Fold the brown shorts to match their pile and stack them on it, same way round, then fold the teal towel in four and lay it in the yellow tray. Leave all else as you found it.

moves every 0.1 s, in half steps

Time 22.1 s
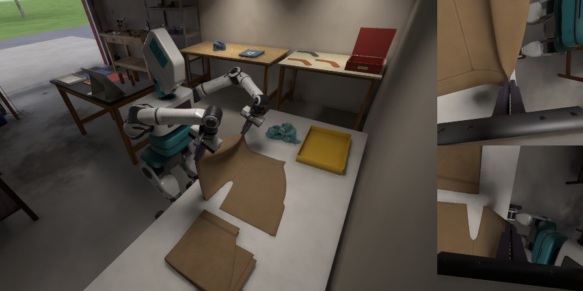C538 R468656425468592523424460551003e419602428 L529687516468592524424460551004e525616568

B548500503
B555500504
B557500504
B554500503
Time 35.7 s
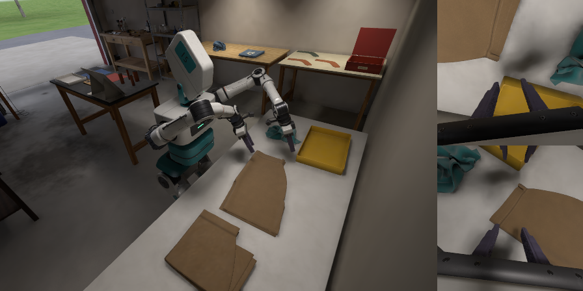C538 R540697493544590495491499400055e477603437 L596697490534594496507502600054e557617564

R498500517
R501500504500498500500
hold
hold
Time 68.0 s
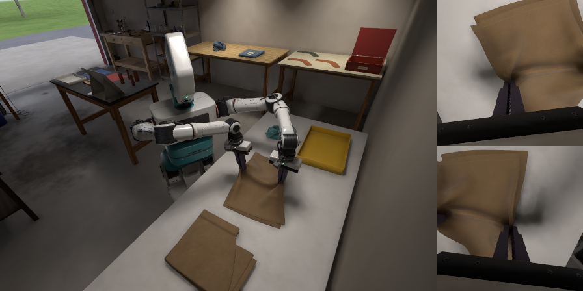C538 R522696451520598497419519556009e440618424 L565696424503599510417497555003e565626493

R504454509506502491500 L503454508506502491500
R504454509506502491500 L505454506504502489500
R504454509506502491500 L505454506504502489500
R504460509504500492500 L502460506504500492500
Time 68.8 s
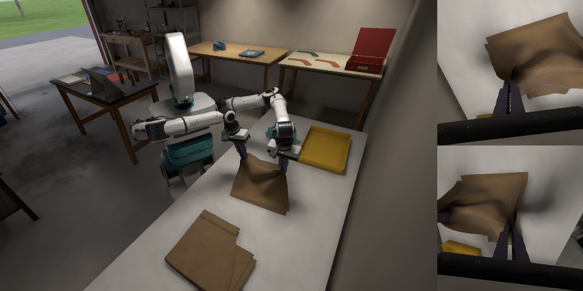C538 R523681454531595502422524558009e434613422 L566681426515598515418504557003e561618491

L501498502
hold
hold
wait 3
R503490508502502496500 L502490506502500496500
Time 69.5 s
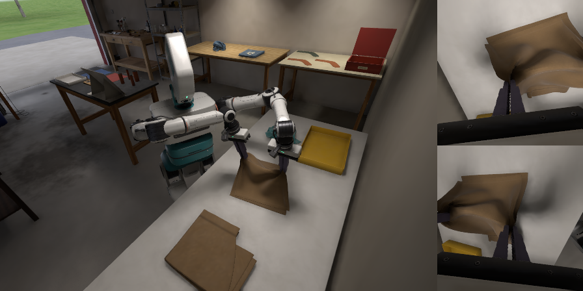C538 R523680454531595502422524558009e434613422 L566680427515598515418504557003e561618491

R507478512504502495500 L506478511504500495500
R510464520505500494500 L512464519505500494500e492478506
R513456528507500492500 L515454524507502492500
R516450531508502491500 L516448528508502491500
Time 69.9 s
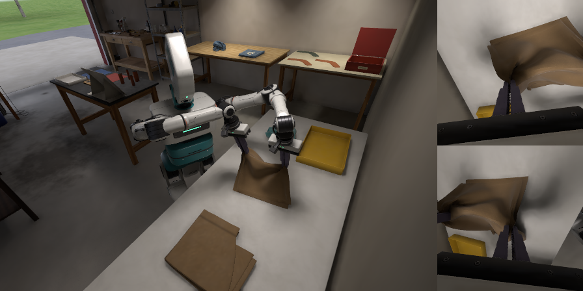C538 R526673458536593505424526560009e434611423 L568673430519596518418506557003e559614493

R515448529507502490500 L516448528507502490500
R515448529507500490500 L516450528507502490500
R515450529510500490500 L516450528508500491500e484468509
R516450531510502490500 L517448525508500491500e479462508
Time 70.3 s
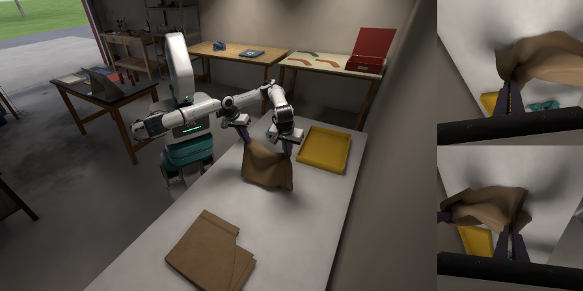C538 R529662465542590510427528562009e433608425 L572662436526594523419508559003e558608495

R515448529507502490500 L515448526507502490500e483468508
R515448529507500490500 L516450528507502490500e489478508
R516450528508500491500 L518450527508500491500e488480507
R515456526508500491500 L514454522508500491500e485480504
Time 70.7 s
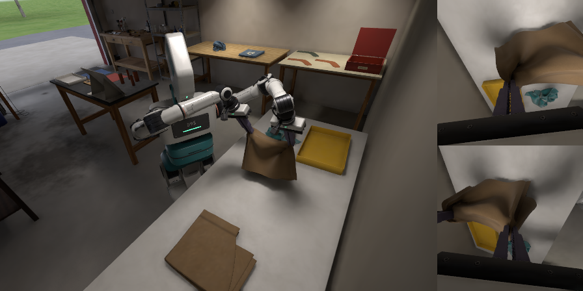C538 R533651471549586515429529564009e434606427 L576651442533590528421511560003e555602497

R511464522507502492500 L512462519507502492500e484476505
R506472515505502494500 L508472514505502494500e485478506
R506480511 L504482509e488486504
L504492505
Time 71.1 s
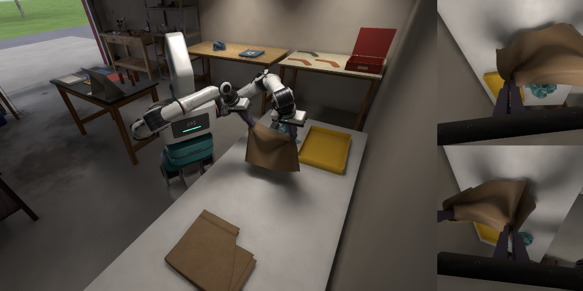C538 R535645474553583517431530566009e434604429 L578645445537588531422512561003e552598499

L501496502
L500498500
hold
hold
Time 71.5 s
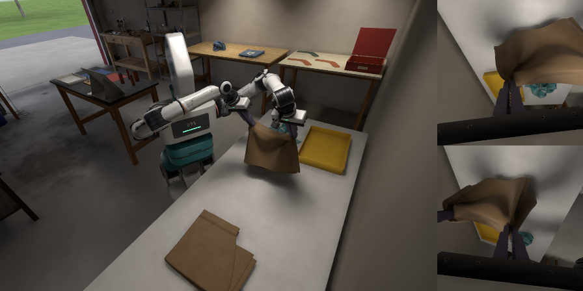C538 R535645475553583517431530566009e434604429 L578645446537588531422512561003e551598499

hold
R498498501
L497500500
hold
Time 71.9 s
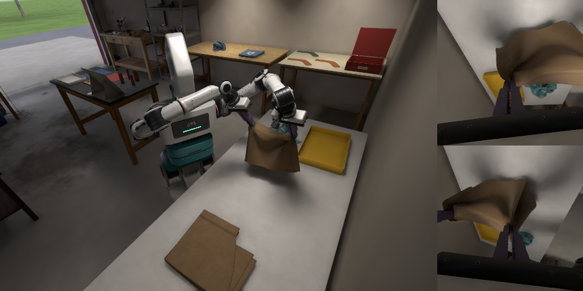C538 R535645475553583517431530566009e434604429 L578645446537588531422512561003e551598499

hold
hold
hold
hold
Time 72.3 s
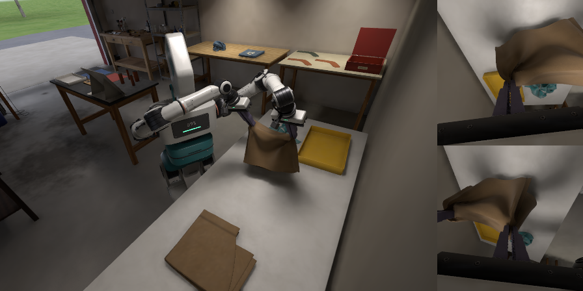C538 R535645475553583517431530566009e434604429 L578645446537588531422512561003e551598499

R500500500
hold
hold
hold
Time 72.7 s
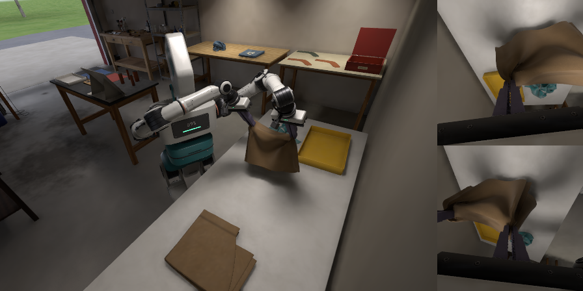C538 R535645475553583517431530566009e434604429 L578645446537588531422512561003e551598499

hold
hold
hold
hold
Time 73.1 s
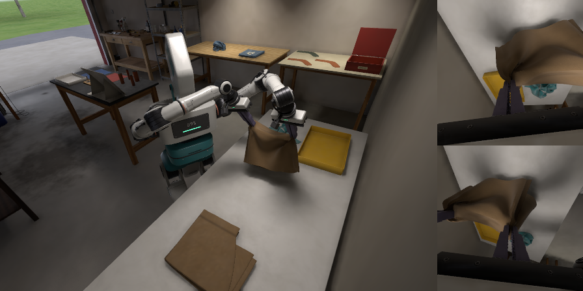C538 R535645475553583517431530566009e434604429 L578645446537588531422512561003e551598499

hold
hold
hold
hold
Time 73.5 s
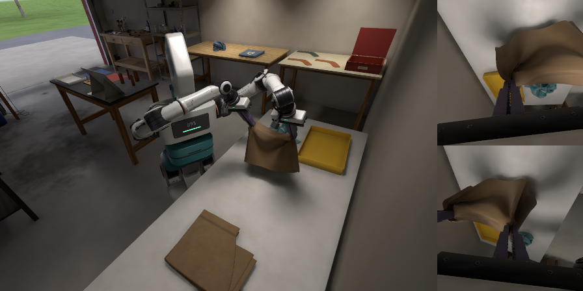C538 R535645475553583517431530566009e434604429 L578645446537588531422512561003e551598499

hold
hold
hold
hold
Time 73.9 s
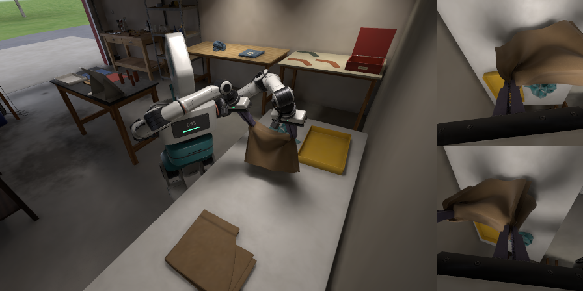C538 R535645475553583517431530566009e434604429 L578645446537588531422512561003e551598499

hold
hold
hold
hold
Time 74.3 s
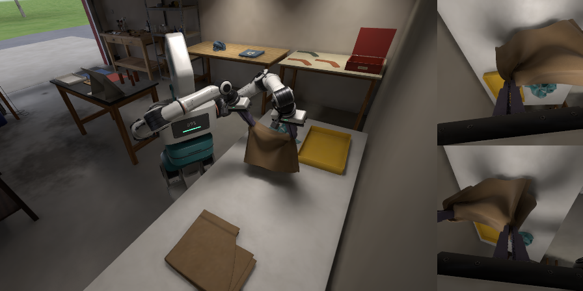C538 R535645475553583517431530566009e434604429 L578645446537588531422512561003e551598499

hold
hold
hold
hold
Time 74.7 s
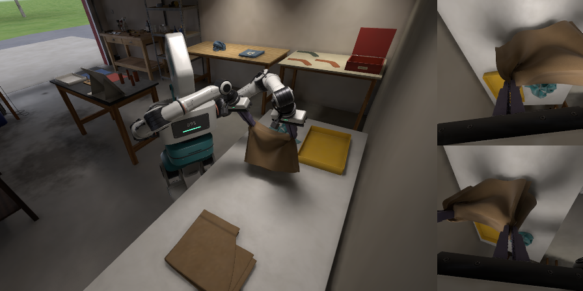C538 R535645475553583517431530566009e434604429 L578645446537588531422512561003e551598499

hold
hold
hold
hold
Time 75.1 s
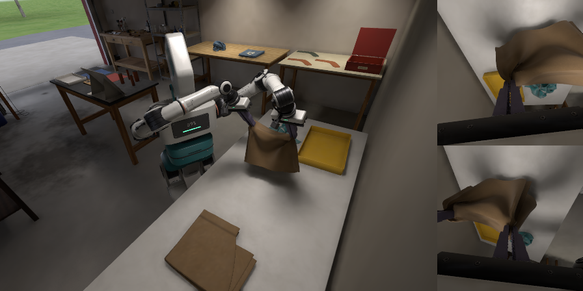C538 R535645475553583517431530566009e434604429 L578645446537588531422512561003e551598499

hold
hold
hold
hold
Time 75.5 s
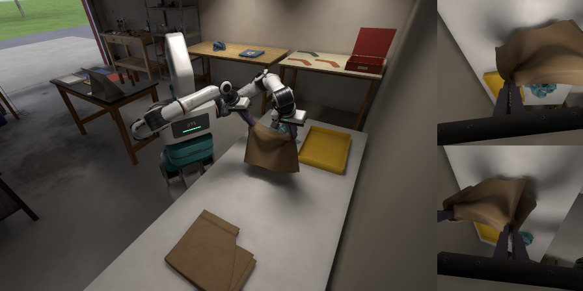C538 R535645475553583517431530566009e434604429 L578645446537588531422512561003e551598499

hold
hold
hold
hold
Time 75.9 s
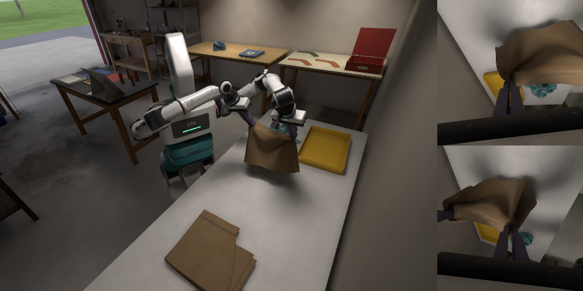C538 R535645475553583517431530566009e434604429 L578645446537588531422512561003e551598499

hold
hold
hold
hold
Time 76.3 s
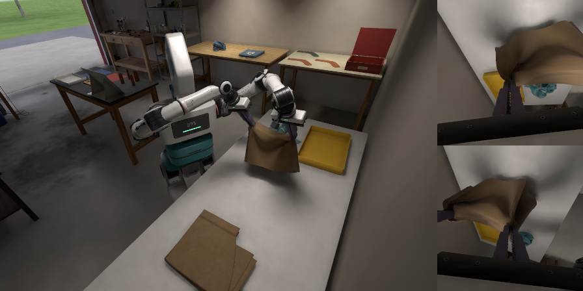C538 R535645475553583517431530566009e434604429 L578645446537588531422512561003e551598499

B500500499
B500500497
B500500495
B500500493
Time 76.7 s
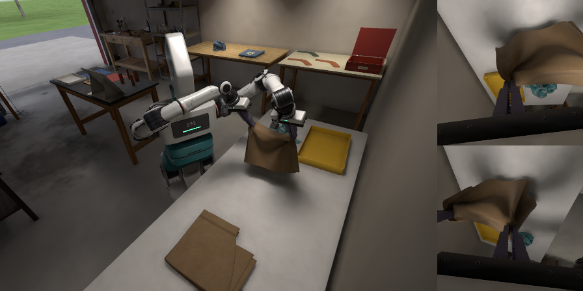C538 R535645474553583517432530567009e433604429 L577645444537588530422512562003e551598498

B500500492
B500500491
B500500490
B500500489
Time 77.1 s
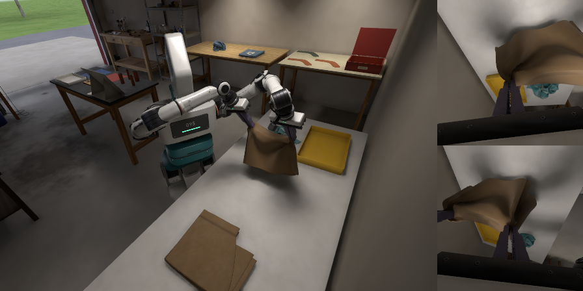C538 R534645471553583515434530569009e431604429 L575645441538588529424512564003e551598495

B500500487
B500500486
B500500485
B500500485
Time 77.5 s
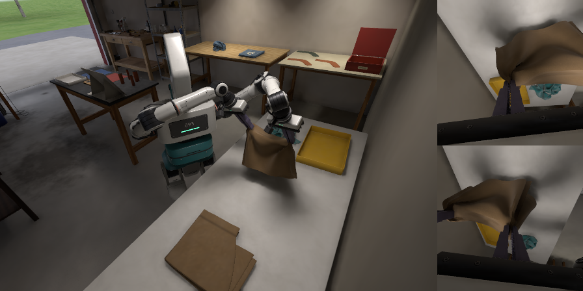C538 R532645467554583513437530571009e428604430 L572645435539588528427512567003e550598490

B500500484
B500500483
B500500483
B500500483
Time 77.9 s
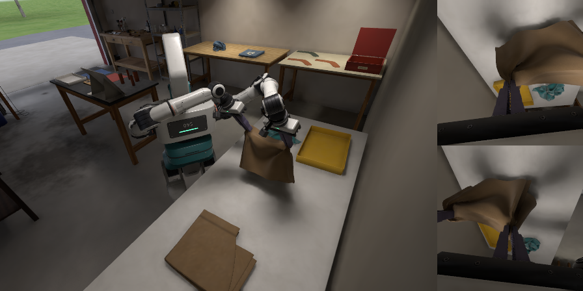C538 R529645463555583510440530574009e423604430 L568645429541588526430512570003e548598485

B500500483
B500500482
B500500482
B500500483
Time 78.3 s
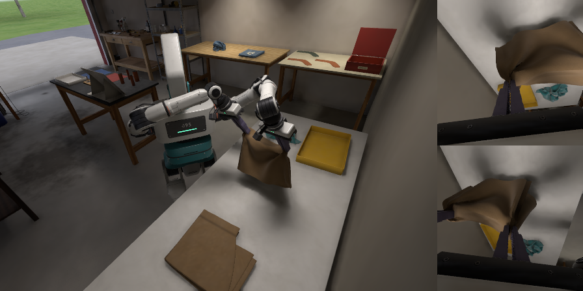C538 R526645458555583507444530578009e419604431 L563645422542588523434512574003e547598479

B500500484
B500500484
B500500484
B500500485
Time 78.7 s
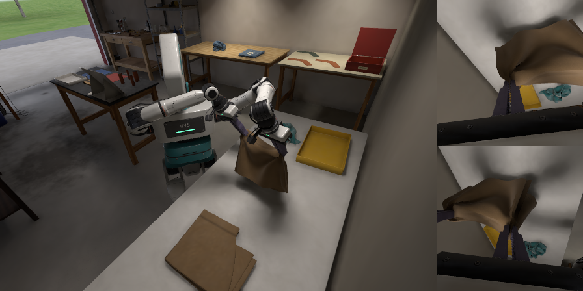C538 R523645454555583505448530580009e414604433 L558645416543588521438512577003e545598474

B500500487
B500500488
B500500488
B500500489
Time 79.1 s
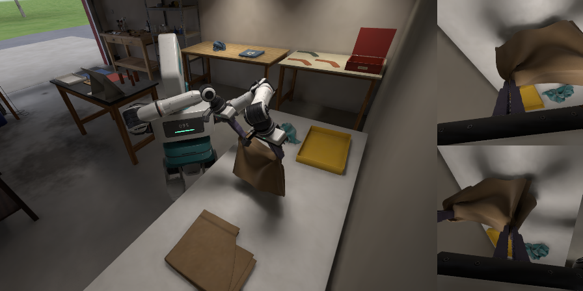C538 R521645451556583502452530582009e411604434 L554645411544588520441512580003e543598470

B500500491
B500500492
B500500494
B500500495
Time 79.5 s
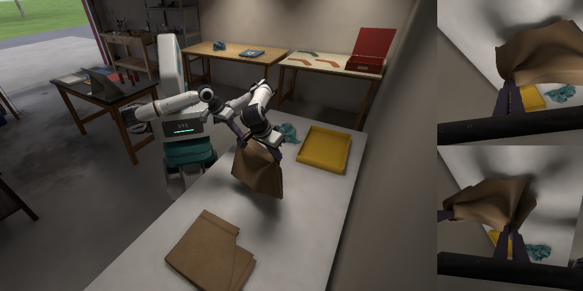C538 R519645449556583501454530583009e409604434 L552645409545588519443512581003e542598467

B500500497
B500500498
hold
hold
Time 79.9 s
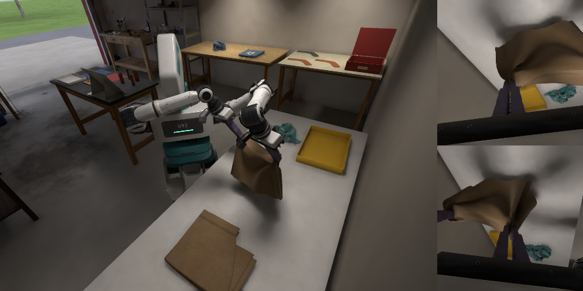C538 R519645448556583501454530584009e409604435 L551645408545588518443512582003e541598467

hold
hold
hold
hold
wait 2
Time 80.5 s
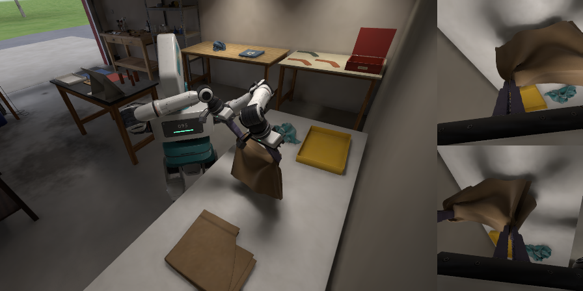C538 R519645448556583501454530584009e409604435 L551645408545588518443512582003e541598467

hold
hold
hold
hold
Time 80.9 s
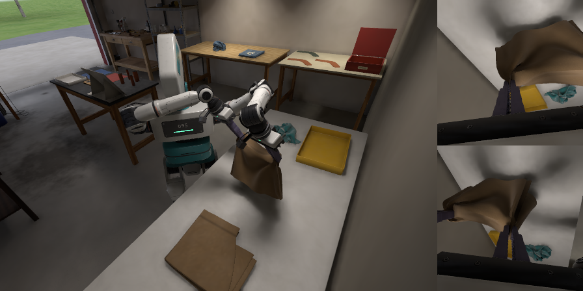C538 R519645448556583501454530584009e409604435 L551645408545588518443512582003e541598467

hold
hold
hold
hold
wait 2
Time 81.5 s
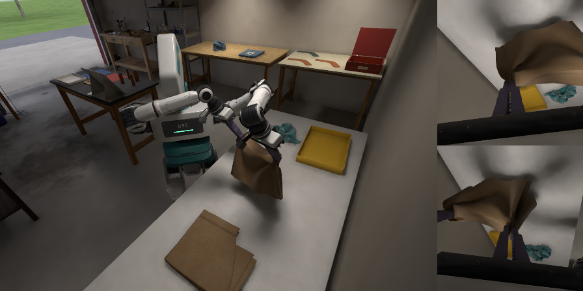C538 R519645448556583501454530584009e409604435 L551645408545588518443512582003e541598467

hold
B499500500
B490500500
B476500500
B462500500
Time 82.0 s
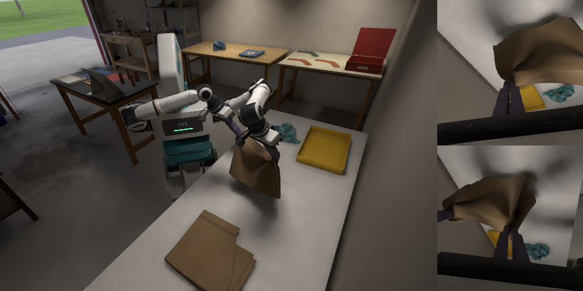C538 R518645455556583501454530584009e408604439 L550645414545588519443512582003e541598471

B455500500
B457500500
B469500500
B486500499
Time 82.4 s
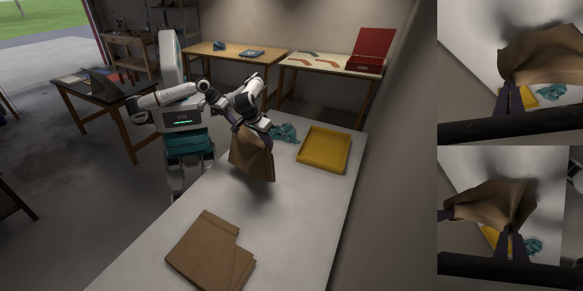C538 R515644472556583500454531583009e405604457 L547644431545588518443512581003e538598489

B499500495
B503500485
B502500474
R497498502 L496498501 B500500463
